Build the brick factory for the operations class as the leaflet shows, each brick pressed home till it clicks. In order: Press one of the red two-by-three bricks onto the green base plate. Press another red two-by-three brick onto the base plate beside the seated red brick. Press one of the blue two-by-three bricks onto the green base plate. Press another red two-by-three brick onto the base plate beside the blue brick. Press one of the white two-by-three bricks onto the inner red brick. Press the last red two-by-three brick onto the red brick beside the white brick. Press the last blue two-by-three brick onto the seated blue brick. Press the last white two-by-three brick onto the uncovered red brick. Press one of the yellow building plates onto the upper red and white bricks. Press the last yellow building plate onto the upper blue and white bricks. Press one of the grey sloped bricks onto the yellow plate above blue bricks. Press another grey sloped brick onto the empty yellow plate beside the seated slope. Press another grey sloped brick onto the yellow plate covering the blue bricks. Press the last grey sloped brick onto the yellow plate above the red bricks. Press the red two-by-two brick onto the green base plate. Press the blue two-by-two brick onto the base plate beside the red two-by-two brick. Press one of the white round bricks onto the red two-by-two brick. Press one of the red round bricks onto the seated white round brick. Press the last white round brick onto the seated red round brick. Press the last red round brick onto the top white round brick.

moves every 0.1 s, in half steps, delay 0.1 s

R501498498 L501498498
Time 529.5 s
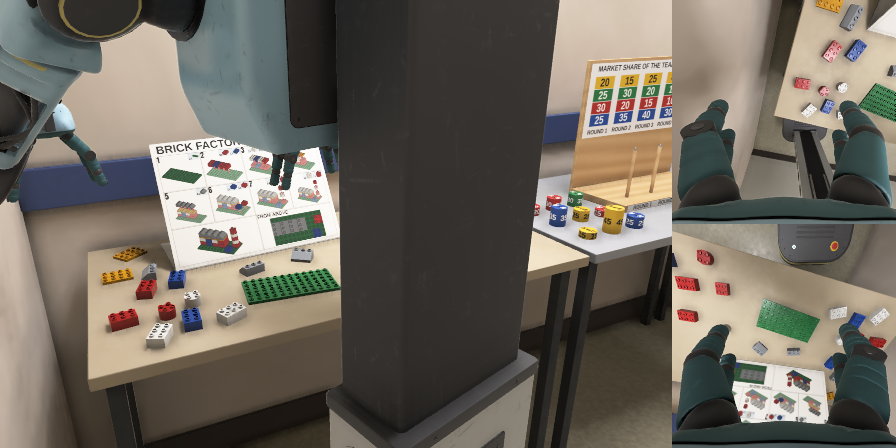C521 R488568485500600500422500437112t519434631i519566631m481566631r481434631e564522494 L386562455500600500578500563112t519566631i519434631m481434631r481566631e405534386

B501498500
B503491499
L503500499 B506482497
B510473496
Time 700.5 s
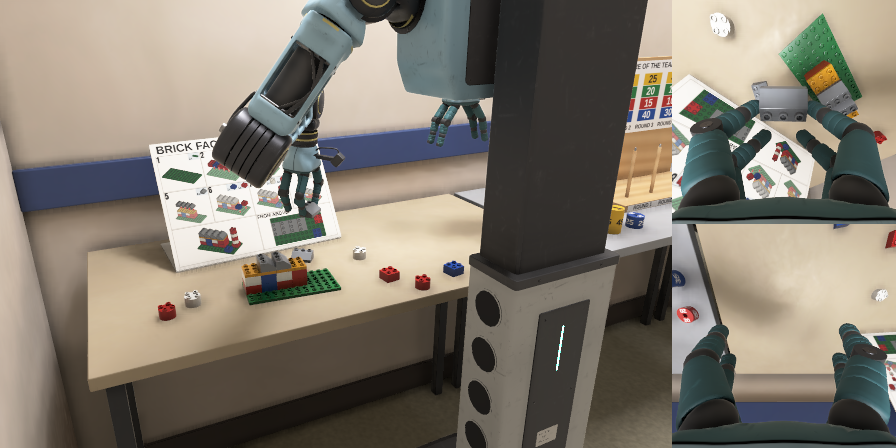C521 R574568567500600500409500458112t519434631i519566631m481566631r481434631e650522557 L479593514492600505471502404043t518529631i519469631m481478630r481522630e470545439

L407524412497426501500
L407530418499440502500
L410536423499452502500
L417540434499466502500
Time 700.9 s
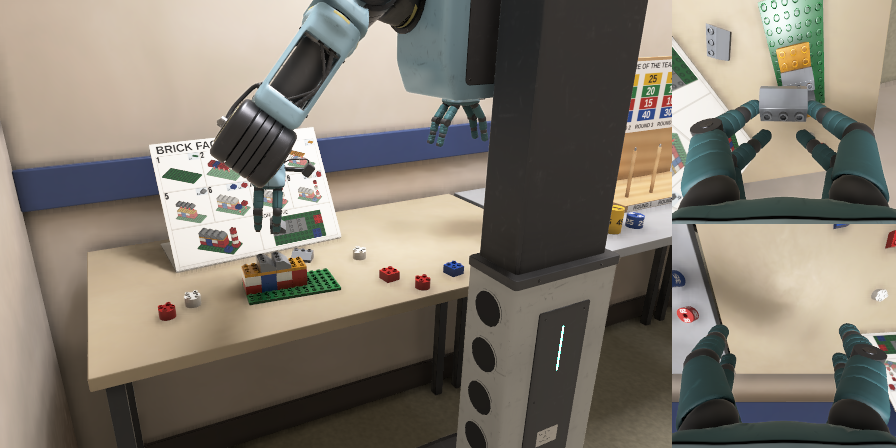C521 R574568567500600500409500458112t519434631i519566631m481566631r481434631e650522557 L463597499492600501514502401043t518529631i519469631m481478630r481522630e473540424

L428544444499474502500
L448548461499482502500
L465548473499488502500
L482544485
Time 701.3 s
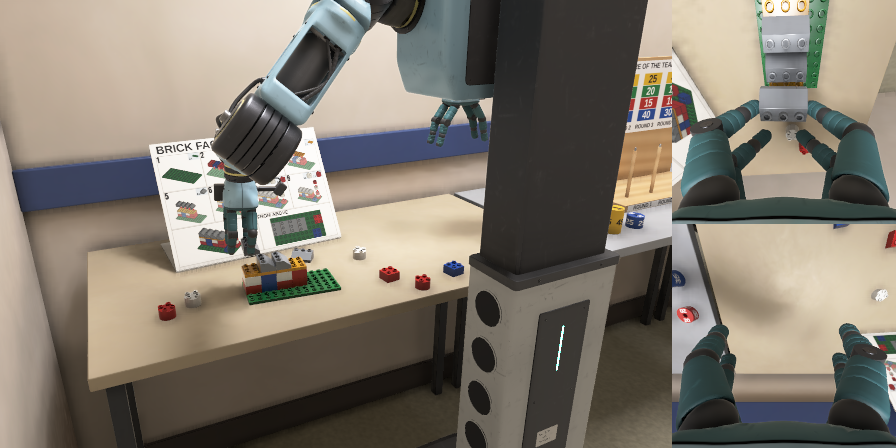C521 R574568567500600500409500458112t519434631i519566631m481566631r481434631e650522557 L451605490492600499529502404043t518529631i519469631m481478630r481522630e475538418

L494536494
L501522498
hold
hold
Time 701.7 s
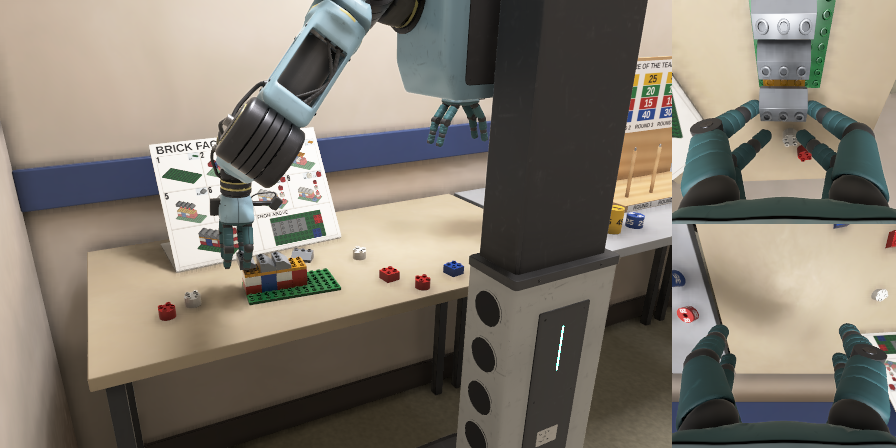C521 R574568567500600500409500458112t519434631i519566631m481566631r481434631e650522557 L449611489491600499531501405043t518529631i519469631m481478630r481522630e476539419

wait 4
L502498501
hold
hold
L503500499
hold
hold
L507500498500498500500t500490499i500518496m500508498r500491498
L513502500t500482496i500529490m500520493r500480493
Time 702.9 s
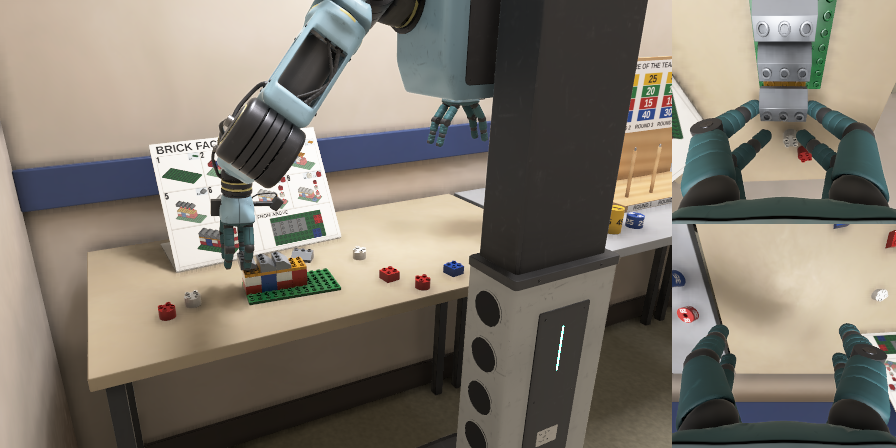C521 R574568567500600500409500458112t519434631i519566631m481566631r481434631e650522557 L449611490491600499531502405043t518529631i519469631m481478630r481522630e477539419

L513506500t500476492i500537484m500527488r500473488
L509506499i500537484m500520490r500480490
L504506499t500473490i500540482m500513493r500487493
L503504499t500474491
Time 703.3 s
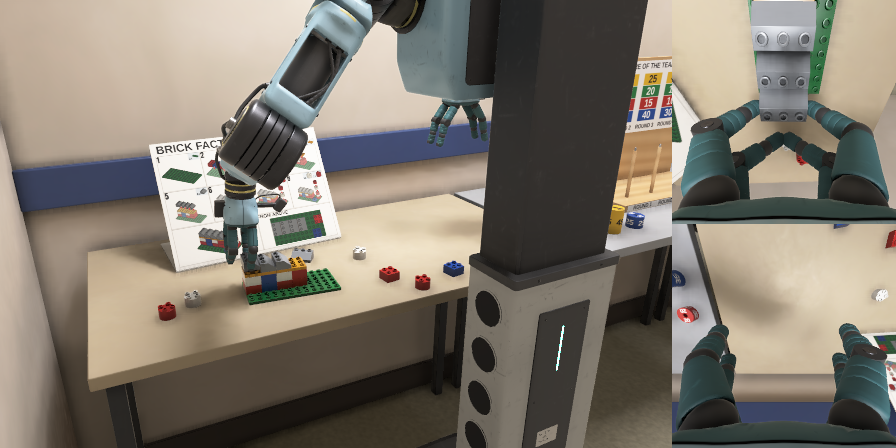C521 R574568567500600500409500458112t519434631i519566631m481566631r481434631e650522557 L451612490491600498531501405041t518528631i519471631m481494624r481506624e477540419

L503506499i500540483
L501506498
L503508499
L503512499
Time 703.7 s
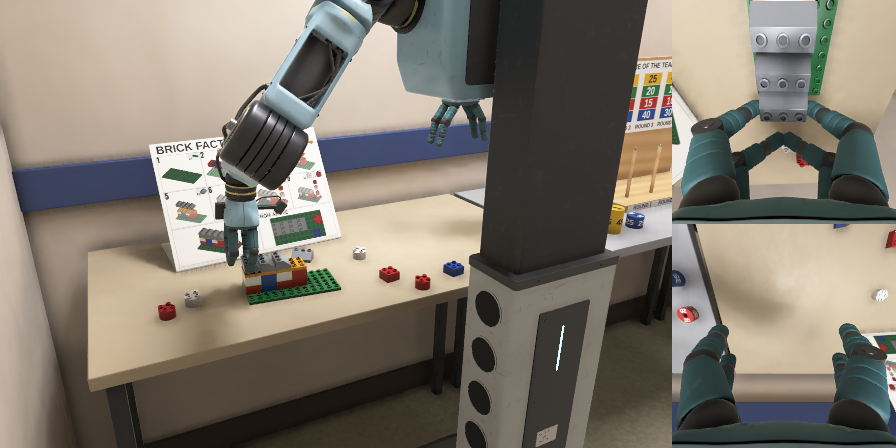C521 R574568567500600500409500458112t519434631i519566631m481566631r481434631e650522557 L451613490491600499531501405041t518528631i519471631m481494624r481505624e478540419

L503516499
L503520499
L503522497
L503522497
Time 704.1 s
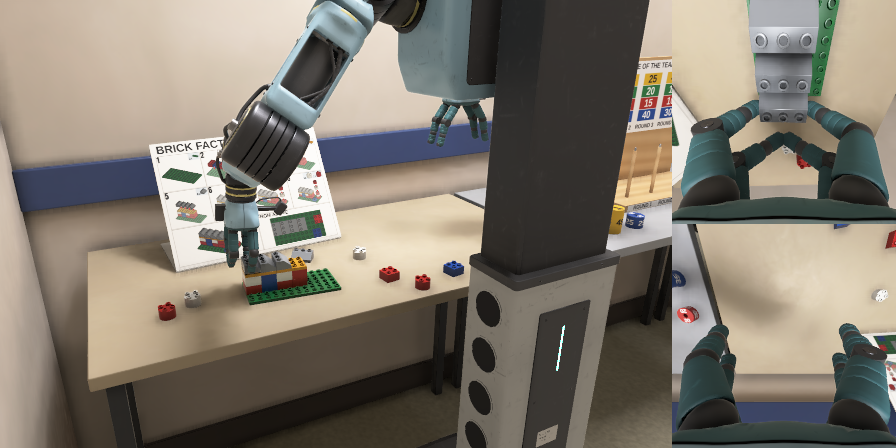C521 R575568567500600500409500458112t519434631i519566631m481566631r481434631e650522557 L451614490491600499531502405041t518528631i519471631m481494624r481505624e478541420

L503520497
hold
hold
L503510499t500480494i500531489m500509495r500491495
L503500499t500493499i500511498m500503499r500497499
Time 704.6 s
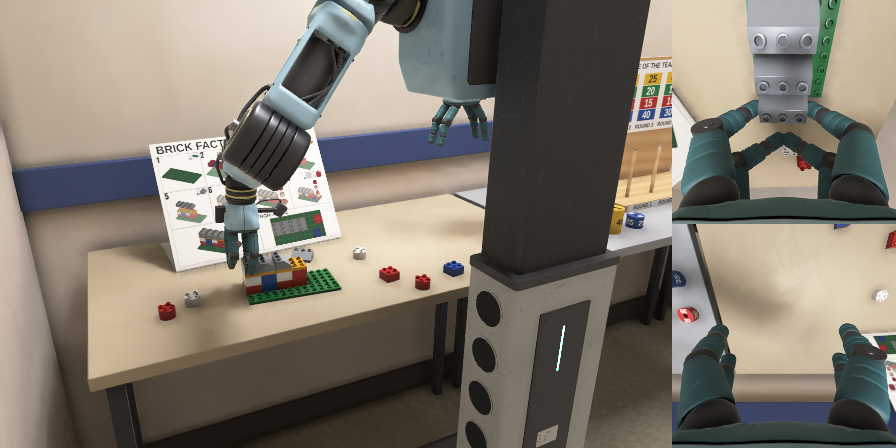C521 R575568567500600500409500458112t519434631i519566631m481566631r481434631e650522557 L451615490491600499531502405041t518527630i519471631m481494624r481505624e478541420

L501498498t500501500i500499500m500499500r500501500
L501498498t500503500i500497500m500497500r500503500
L503496499t500504500i500495500m500495500r500505500
L503490497t500511500i500489500m500479504r500522504
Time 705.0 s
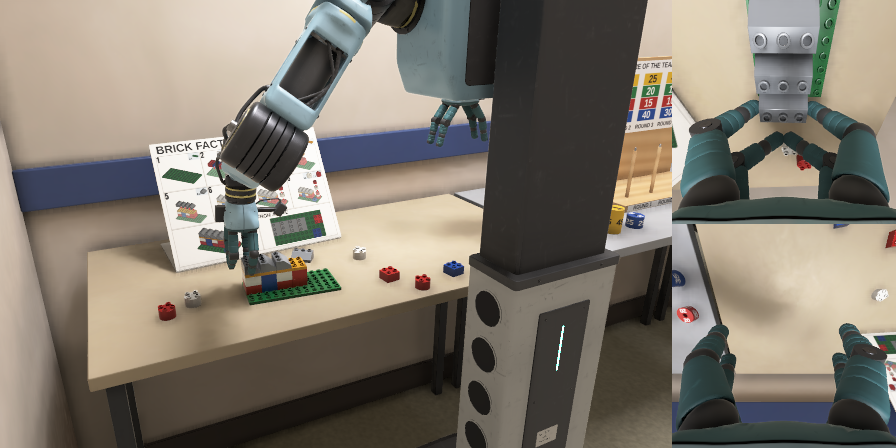C521 R574568567500600500409500458112t519434631i519566631m481566631r481434631e650523557 L451614490492600499531501405046t518530630i519468631m481493625r481507625e478541420

L501480496t501510500i500492500m500476505r500524505
L501470498t501503501i500498500m500480505r500520505
L503458503500498500500i500502500m500487503r500513503
L510450508500494500500t500498500m500492501r500508501
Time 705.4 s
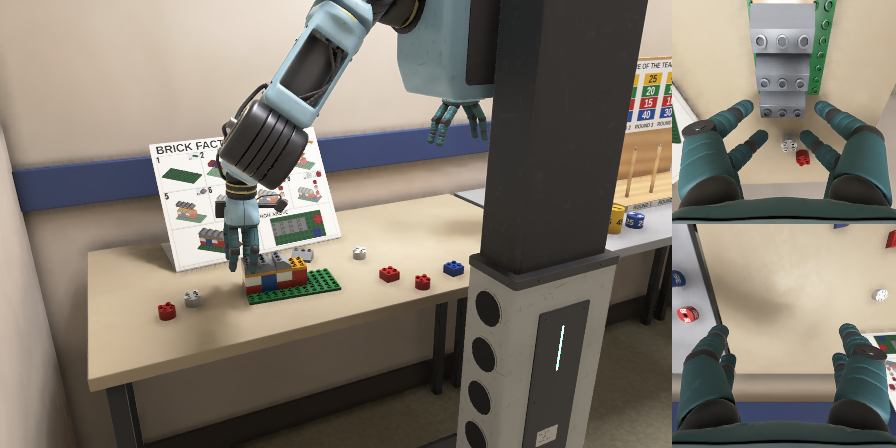C521 R574568567500600500409500458112t519434631i519566631m481566631r481434631e650522557 L451611490491600499531501405062t519539631i519461631m481470630r481530630e477539419

L525450521500488500500m500495501
L540458539500480500500
L555472561498462499500
L565486577498444499500
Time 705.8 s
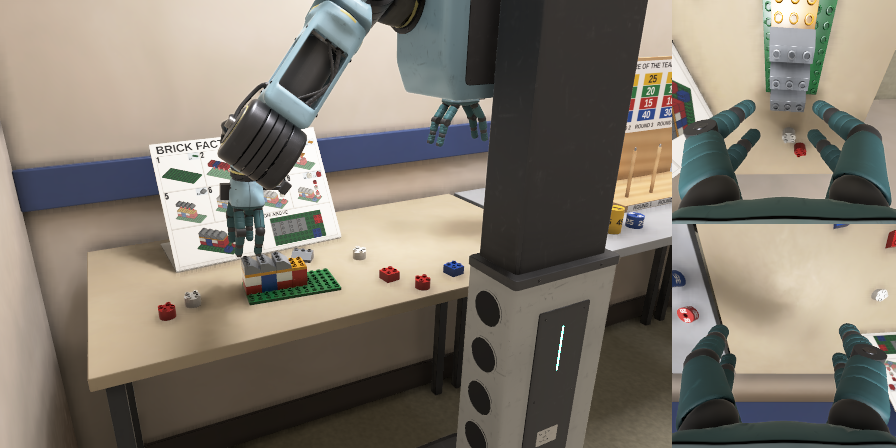C521 R574568567500600500409500458112t519434631i519566631m481566631r481434631e650522557 L455603493491600498537502407059t519537631i519462631m481464631r481536631e477540420

L569502584498424499500
L568514586500412500500
L565526587500410500500
L562536586501414498500
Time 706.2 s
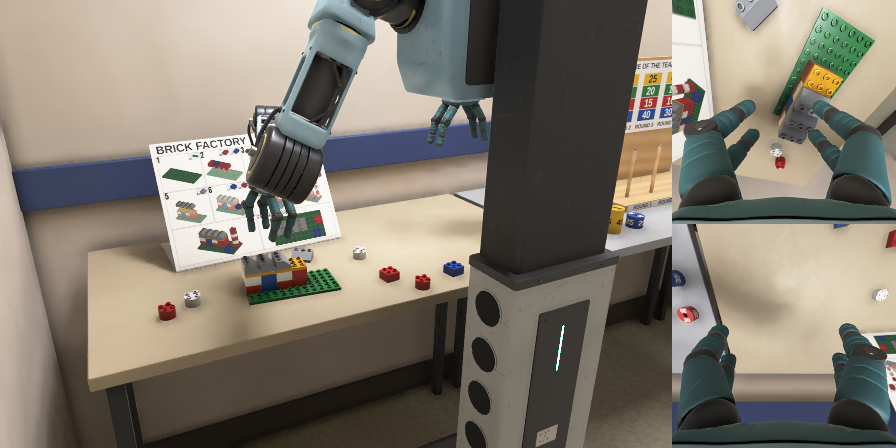C521 R574568567500600500409500458112t519434631i519566631m481566631r481434631e650522557 L466603507493600493572500431059t519537631i519462631m481463631r481537631e484552436

L554546577501430498500
L543552565502446501500
L530554548502466501500
L521554532502480501500
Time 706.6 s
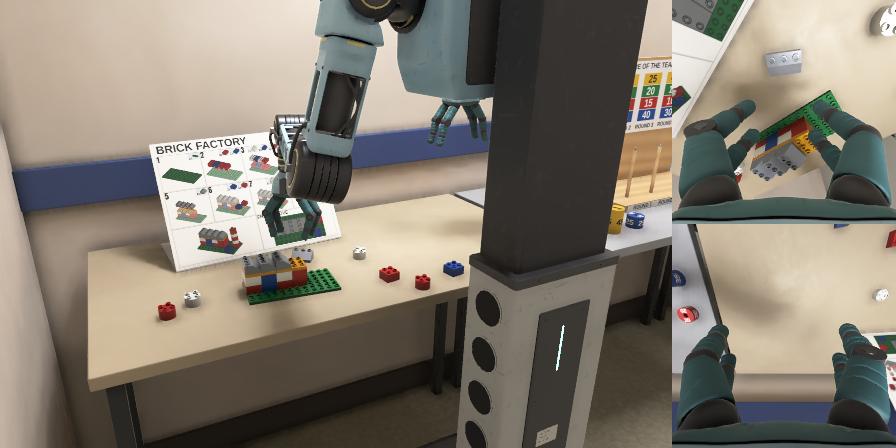C521 R574568567500600500409500458112t519434631i519566631m481566631r481434631e650522557 L476610522497599490596500470059t519537631i519463631m481463631r481537631e495558453

L509546516502490501500
L504536506502494501500
L500522500
hold
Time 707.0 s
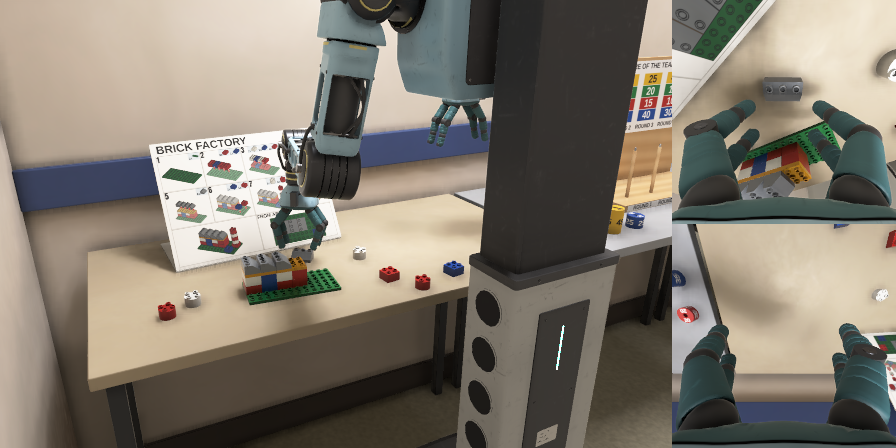C521 R574568567500600500409500458112t519434631i519566631m481566631r481434631e650522557 L479619527498599490598500480059t519537631i519463631m481463631r481537631e498559458

hold
hold
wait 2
L499502502502502501500
L499504504503504499500
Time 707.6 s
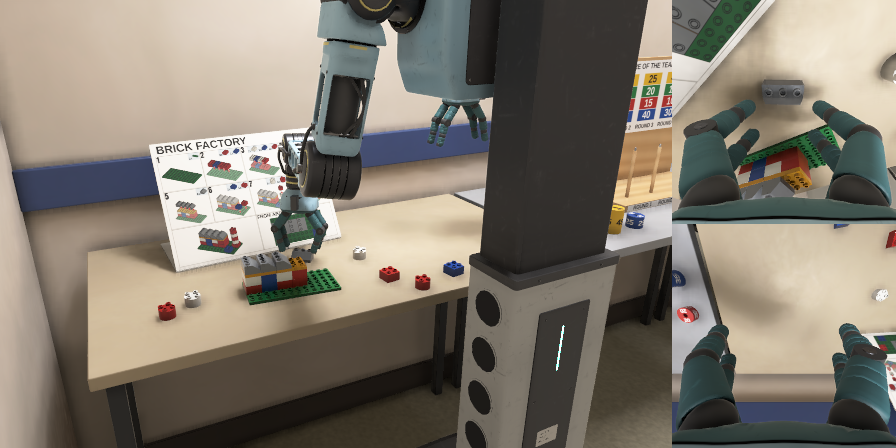C521 R574568567500600500409500458112t519434631i519566631m481566631r481434631e650522557 L479620527498600491598500480059t519537631i519463631m481463631r481537631e498559458

L499510504
L499514502
L501522498
L501526498
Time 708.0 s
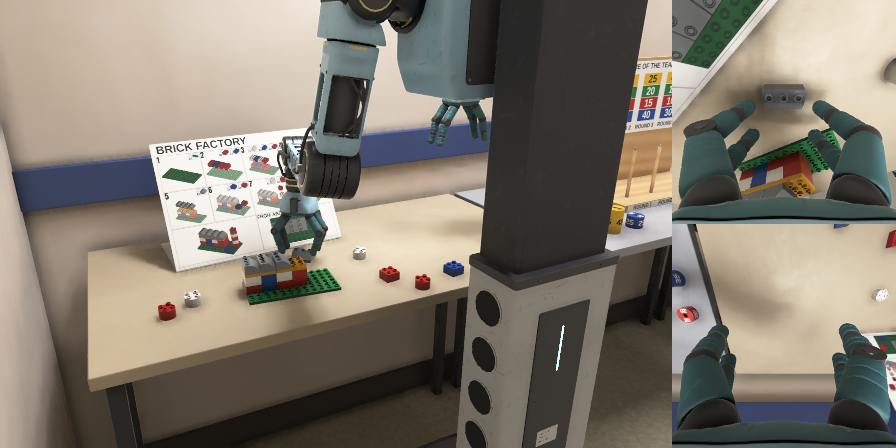C521 R574568567500600500409500458112t519434631i519566631m481566631r481434631e650522557 L479622528499600492598500479059t519537631i519463631m481463631r481537631e498559458

L501524498
L501516498
L501508498
hold
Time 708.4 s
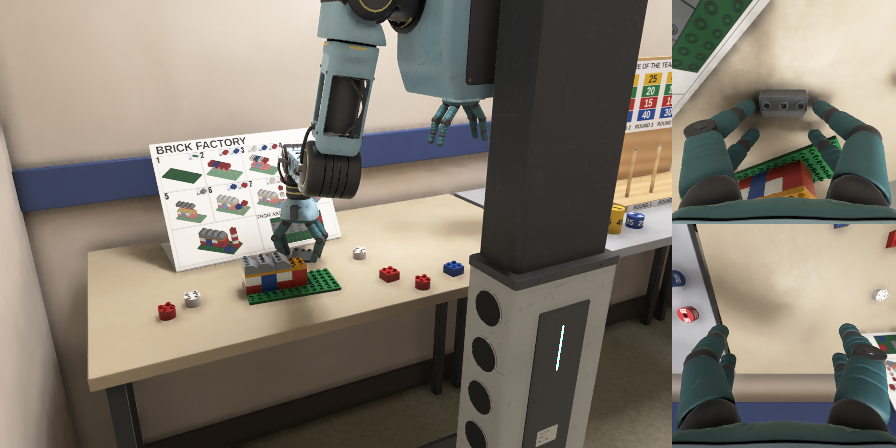C521 R574568567500600500409500458112t519434631i519566631m481566631r481434631e650522557 L479626528498600492598500479059t519537631i519463631m481463631r481537631e498559459

hold
Lt500495500i500505500m500505500r500495500
hold
Lt500495500i500505500m500505500r500495500
Lt500495500i500505500m500505500r500495500
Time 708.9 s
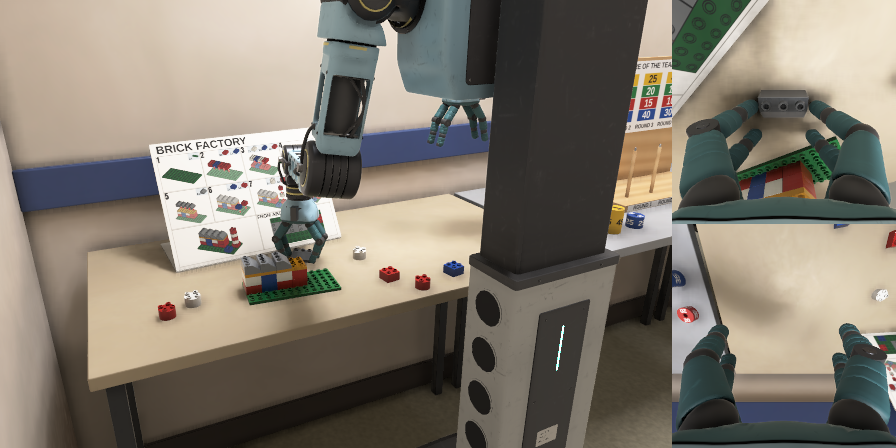C521 R574568567500600500409500458112t519434631i519566631m481566631r481434631e650522557 L479626528498600492598500479051t519533631i519466631m481467631r481533631e498559459

Lt500499500i500502500m500502500r500498500
Lt500496500i500508499m500508499r500493500
Lt500496499r500493499
L498496499t500495500i500508499m500507499
L498490499t500494499m500505499r500495499
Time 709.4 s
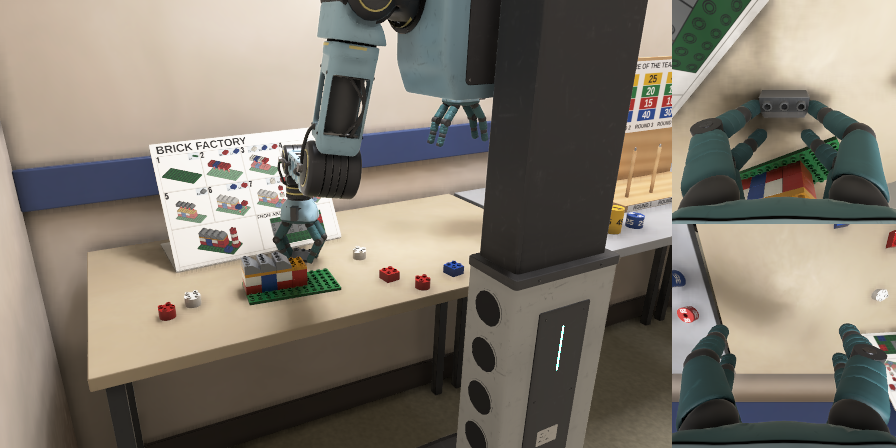C521 R574568567500600500409500458112t519434631i519566631m481566631r481434631e650522557 L479626528498600492598500479044t519530631i519470631m481475631r481526630e498559459

L501480498
L501472498i500508499
L501466498
L501466498
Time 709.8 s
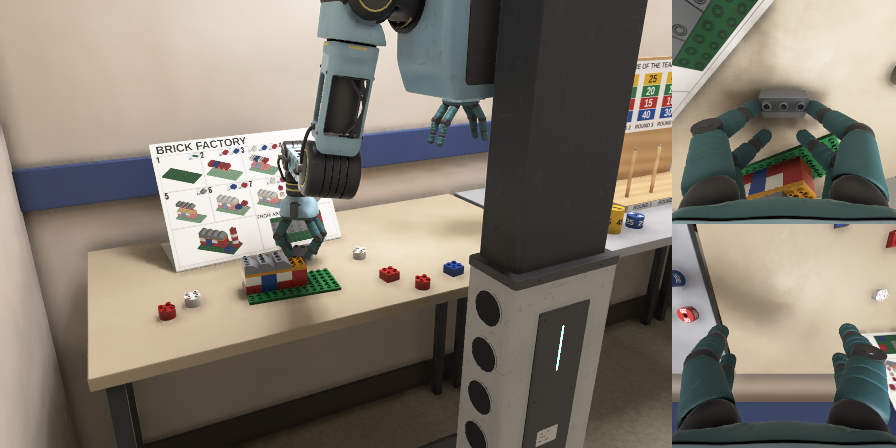C521 R574568567500600500409500458112t519434631i519566631m481566631r481434631e650522557 L479624528498600492598500479043t519529631i519470631m481478630r481522630e498559458

L501474498
hold
L499496497
hold
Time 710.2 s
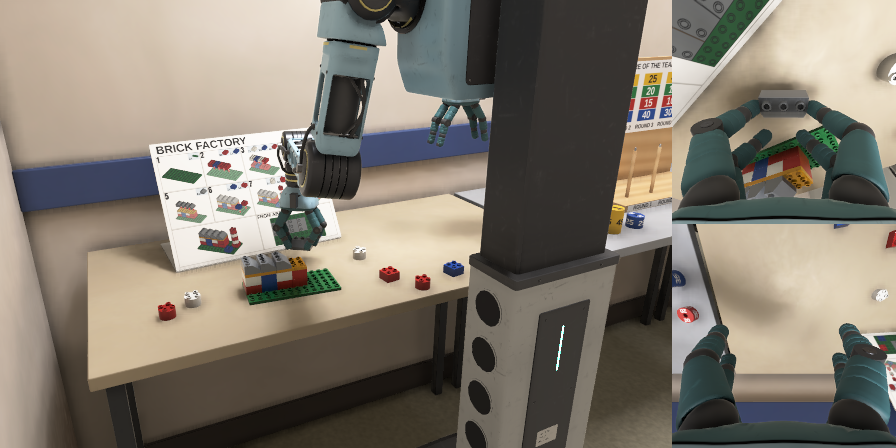C521 R574568567500600500409500458112t519434631i519566631m481566631r481434631e650522557 L479619528498600492598500479043t519529631i519470631m481478630r481522630e498559458

hold
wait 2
L501486498500510500500
L501470498500522500500
L501456498500538500500
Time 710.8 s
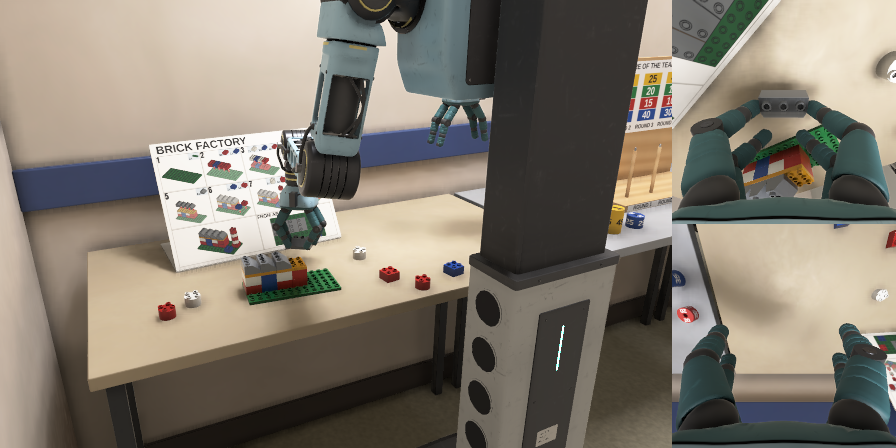C521 R574568567500600500409500458112t519434631i519566631m481566631r481434631e650522557 L479618528498600492597500476043t519529631i519470631m481478630r481522630e497559458

L499448496500554500500
L502446494500572500500
L501448492500586500500
L504454489500596500500
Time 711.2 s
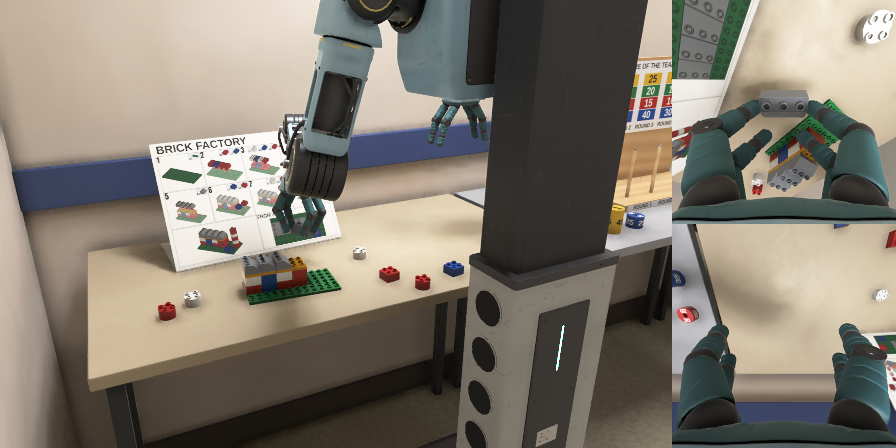C521 R574568567500600500409500458112t519434631i519566631m481566631r481434631e650522557 L479609527495600493582500443043t519529631i519470631m481478630r481522630e493558456

L504460487500600500500
L505466485500602500500
L505470485498602499500
L506474483498602499500
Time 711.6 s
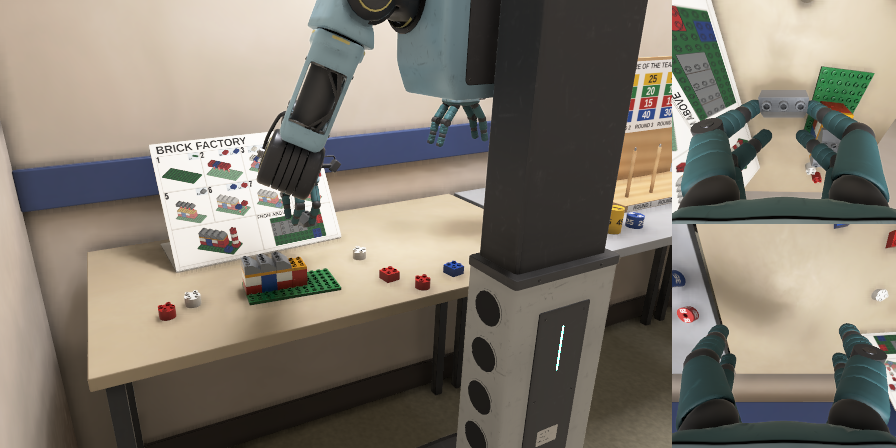C521 R574568567500600500409500458112t519434631i519566631m481566631r481434631e650522557 L479602525491600498534501406043t519529631i519470631m481478630r481522630e483554451

L506476481499602497500
L507480479501604498500
L508482477499604497500
L508486477500602500500
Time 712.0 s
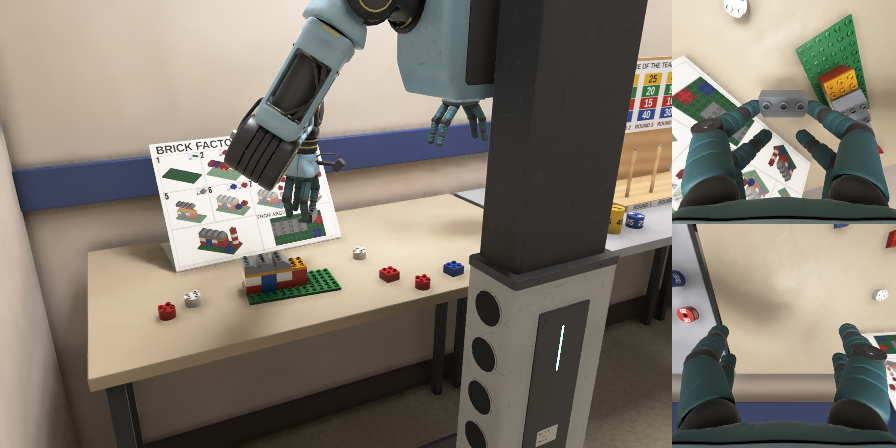C521 R574568567500600500409500458112t519434631i519566631m481566631r481434631e650522557 L480598522492600503471500404043t519529631i519470631m481478630r481522630e473548446

L506488477500602500500
L508490475500602500500
L509492473498604499500
L509494473498602499500
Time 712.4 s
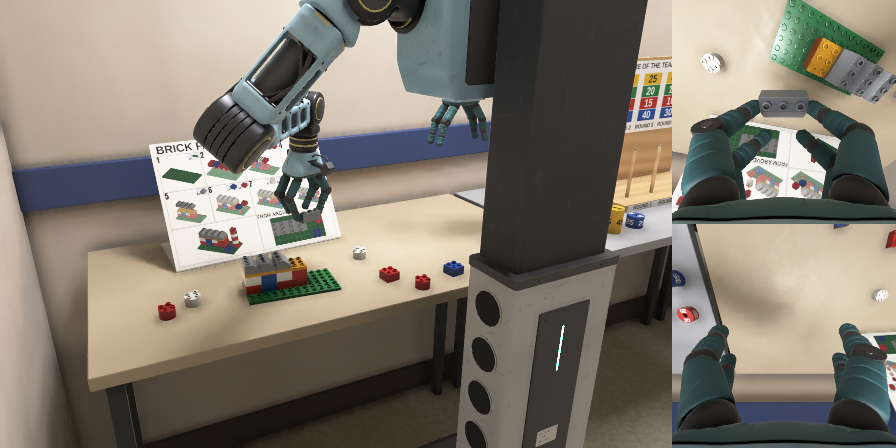C521 R574568567500600500409500458112t519434631i519566631m481566631r481434631e650522557 L482596518495600507419500441043t519529631i519470631m481478630r481522630e463540442

L507496473498602499500
L508500471500602500500
L508502471500604500500
L506504468498604499500
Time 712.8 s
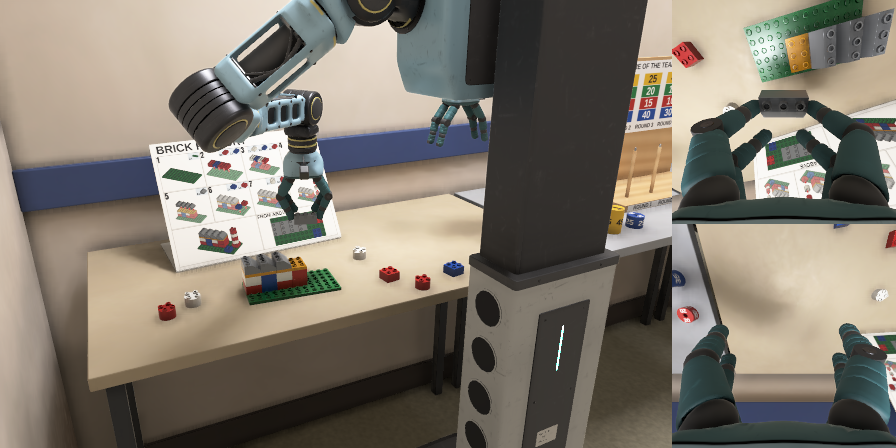C521 R574568567500600500409500458112t519434631i519566631m481566631r481434631e650522557 L483595514500600508400500500043t519529631i519470631m481478630r481522630e457531439

L507508467498604499500
L506514464499602497500
L504520463501600498500
L500528462500594500500
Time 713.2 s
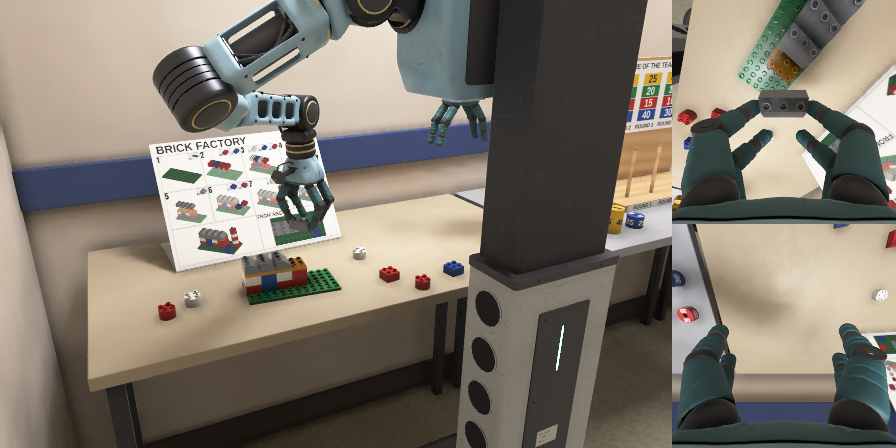C521 R574568567500600500409500458112t519434631i519566631m481566631r481434631e650522557 L485597508505600506420501560043t519529631i519470631m481478630r481522630e452524437

L499538464500586500500
L498548470500570500500
L497552478500556500500
L498548487500534500500
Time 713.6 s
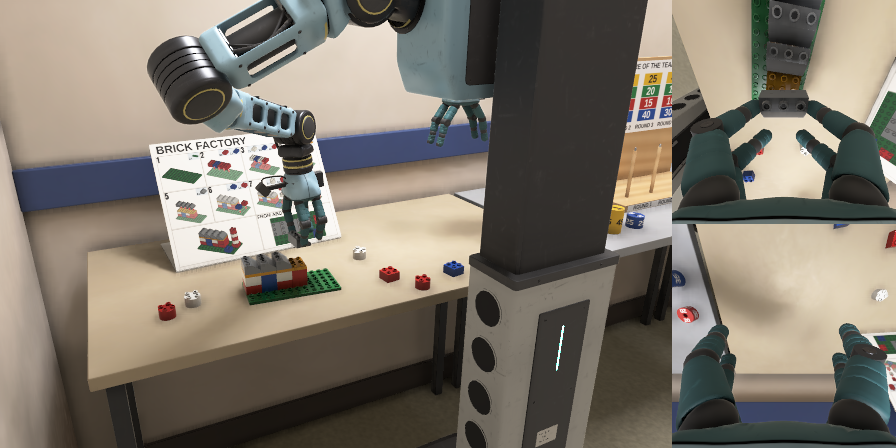C521 R574568567500600500409500458112t519434631i519566631m481566631r481434631e650522557 L484606501508600502463501593043t519529631i519470631m481478630r481522630e451521436

L501538492
L501522496
hold
hold
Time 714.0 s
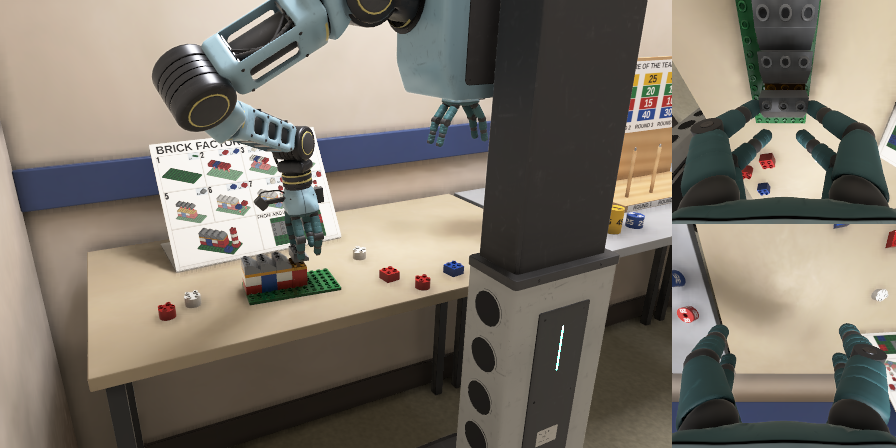C521 R574568567500600500409500458112t519434631i519566631m481566631r481434631e650522557 L484611501508600502469501595043t519529631i519470631m481478630r481522630e452523436

hold
L498502499t500490498i500517496m500509498r500491498
L494504500t500481495i500529490m500520492r500480492
L492506499t500476492i500537484m500527487r500473487
L494504498t500476492m500520490r500480490
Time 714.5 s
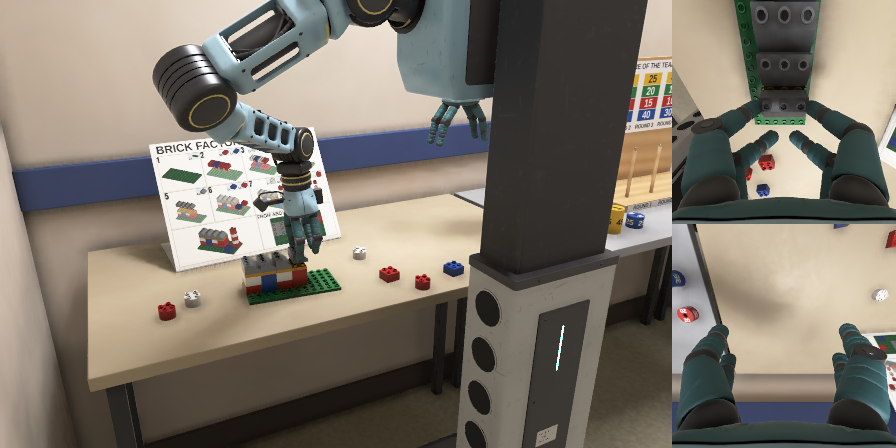C521 R574568567500600500409500458112t519434631i519566631m481566631r481434631e650522557 L483611501508600502469501595042t519528631i519471631m481491626r481510626e452523436

L496504499t500474491i500539483m500513494r500487494
L501504498
L501506498
L501508498
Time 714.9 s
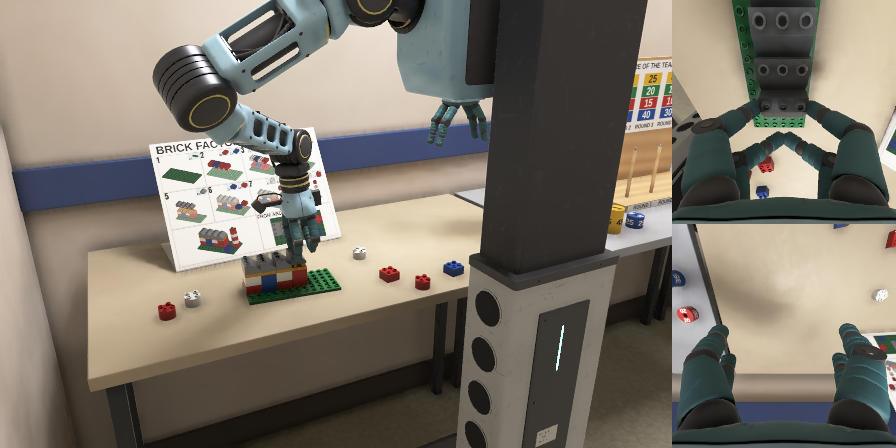C521 R574568567500600500409500458112t519434631i519566631m481566631r481434631e650522557 L482612501508600502469501595041t519528630i519471631m481495625r481506625e452523436

L501510498
L501510498
L501514498
L501518498
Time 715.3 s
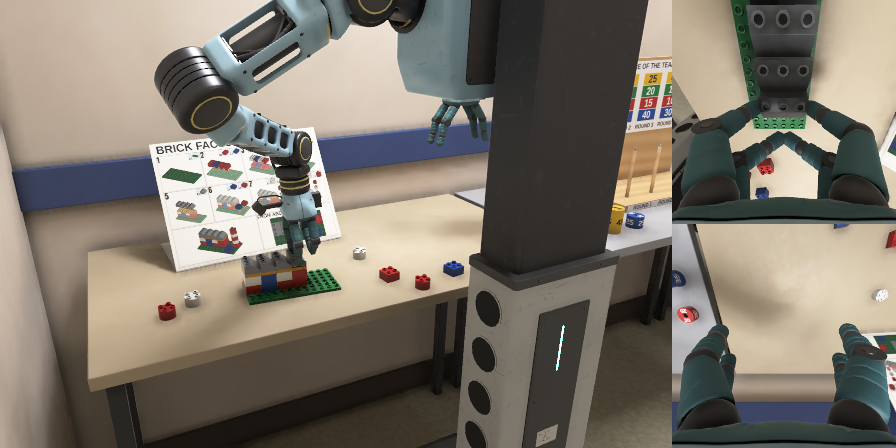C521 R575568567500600500409500458112t519434631i519566631m481566631r481434631e650522557 L482613501507600502469500595041t519528630i519471631m481495625r481506625e453524436

L501522498
L501522498
L501520496
hold
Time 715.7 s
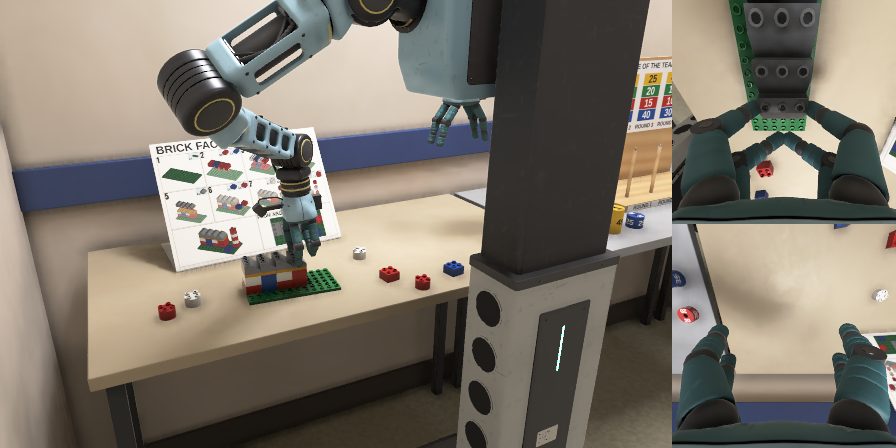C521 R575568567500600500409500458112t519434631i519566631m481566631r481434631e650522557 L482614501507600502469500595041t519527630i519470631m481495625r481506625e453525437

hold
L501508496t500487497i500522495m500507497r500493497
L501500496t500501500i500501500m500501500r500501500
L501498496t500502500i500498500m500498500r500502500
L501496496t500503500i500496500m500496500r500504500
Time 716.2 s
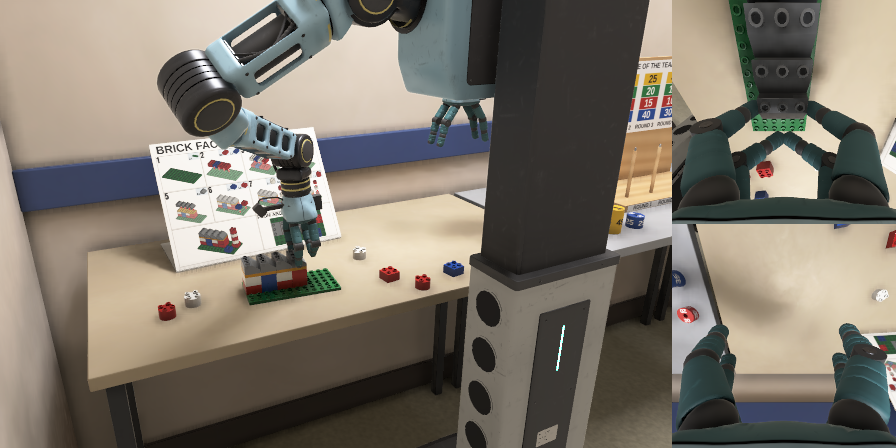C521 R575568567500600500409500458112t519434631i519566631m481566631r481434631e650523557 L482614501507600502469501595043t519528630i519469631m481494626r481506625e453525437

L501494496t500510501i500490500m500482503r500517503
L501490496t500512501i500489500m500476505r500523505
L501480498t500507501i500496500m500478504r500522504
L503470499t500495501i500506500m500491503r500509503
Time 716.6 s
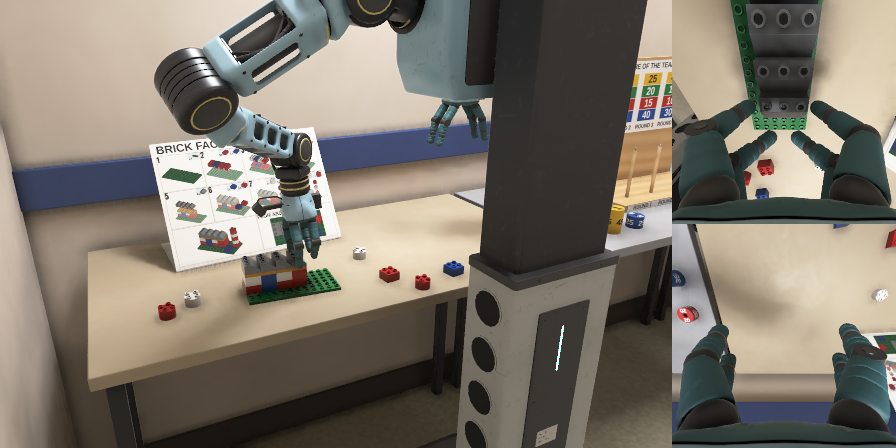C521 R574568567500600500409500458112t519434631i519566631m481566631r481434631e650522557 L483614501508600502469501595060t519537631i519461631m481480629r481520628e453524436

L508460501t500489500i500512500m500498501
L517456499t500495500i500508500m500510499r500490499
L536454499500498500500t500496500m500501500r500499500e501500496
L559456501500496500500t500493498i500509498m500508498r500492498
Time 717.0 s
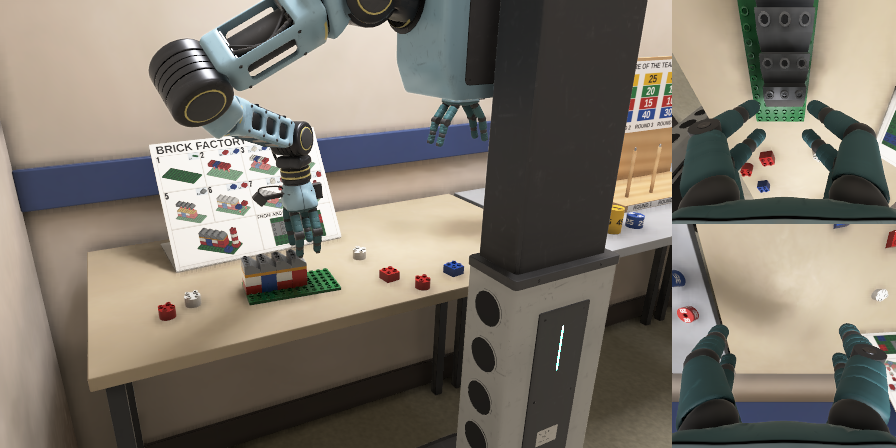C521 R574568567500600500409500458112t519434631i519566631m481566631r481434631e650522557 L484607501508600502469500595047t519531631i519468631m481472631r481528631e451521436

L584466507500492500500t500498500i500502500m500496501r500504501
L603478514500488500500
L616498520501482498500t500502501m500495501r500505501
L619514523501478498500
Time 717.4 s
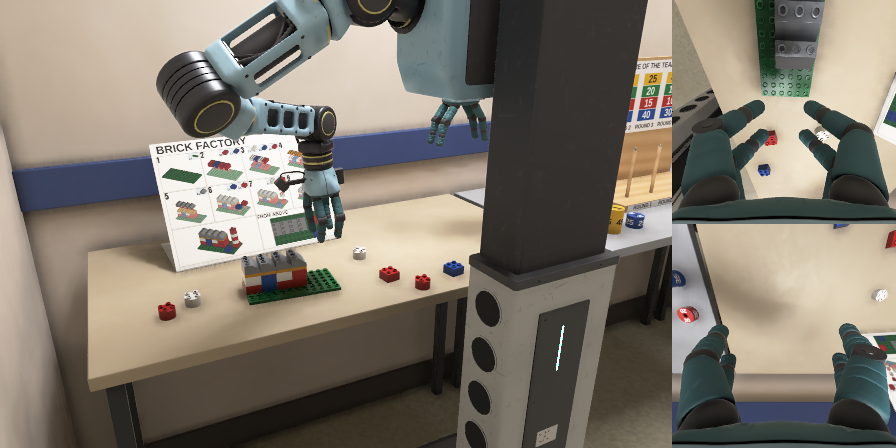C521 R574568567500600500409500458112t519434631i519566631m481566631r481434631e650522557 L497601502507600502465500594041t519529631i519472631m481473631r481527631e454527437

L619530523501478498500
L613538521503480499500
L602546517503484499500
L587550512503488499500
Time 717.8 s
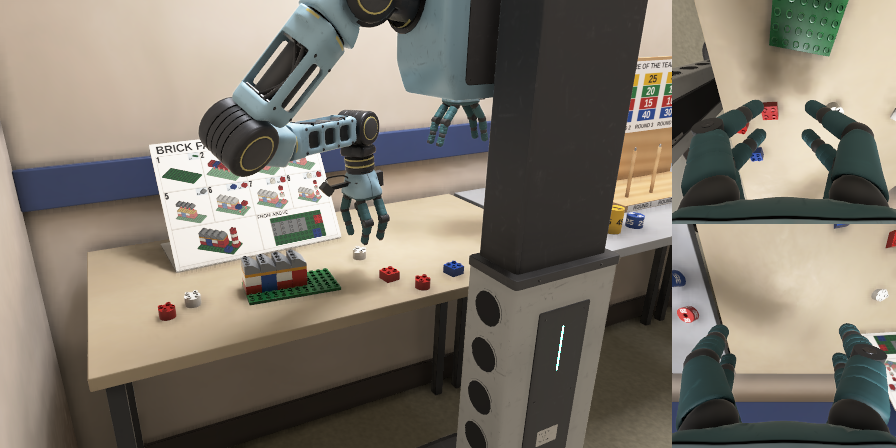C521 R574568567500600500409500458112t519434631i519566631m481566631r481434631e650522557 L517605506508600504453500588042t519529631i519471631m481471631r481529631e467543444

L566554505
L546552501500496500500
L526544498
L513534498
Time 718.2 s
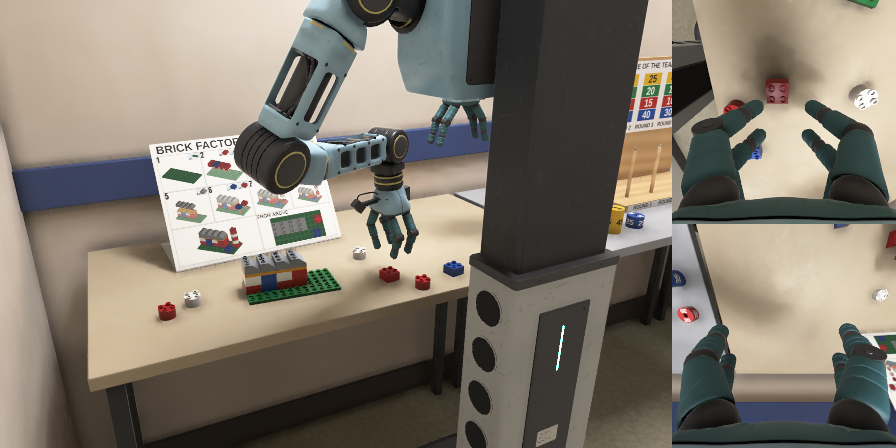C521 R575568567500600500409500458112t519434631i519566631m481566631r481434631e650522557 L530615508507600505448500585042t519529631i519471631m481471631r481529631e477551448

L503522497
hold
hold
hold
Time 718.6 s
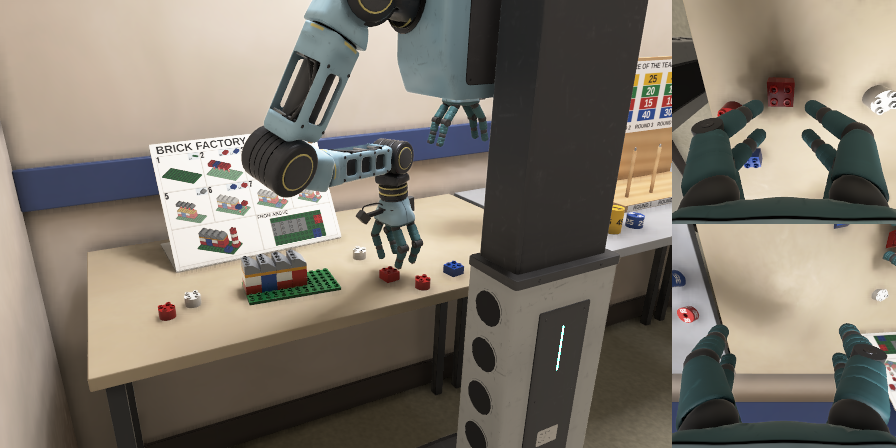C521 R574568567500600500409500458112t519434631i519566631m481566631r481434631e650522557 L532620508507600504448500585042t519529631i519471631m481471631r481529631e479552449

L502502494
L501506490501502498500
L501512490
L500516494
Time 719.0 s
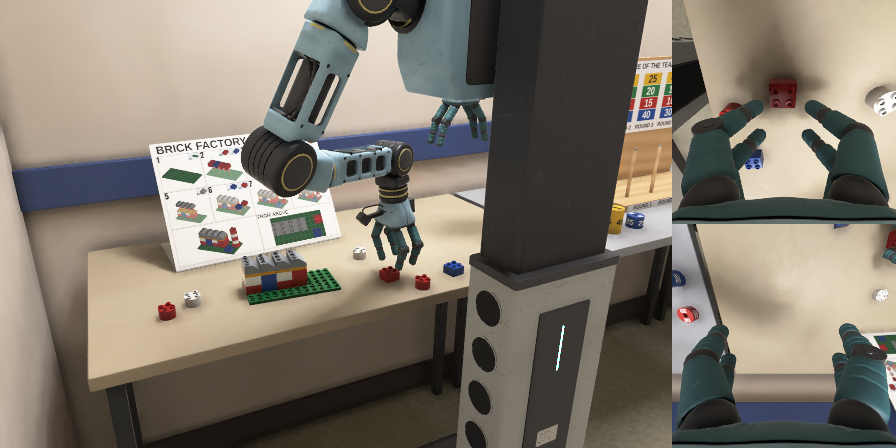C521 R575568567500600500409500458112t519434631i519566631m481566631r481434631e650522557 L532620507508600505448500586042t519529631i519471631m481471631r481529631e479552448

L499524497502502501500e509504497
L499526497
L499524497
L501516498500500500500
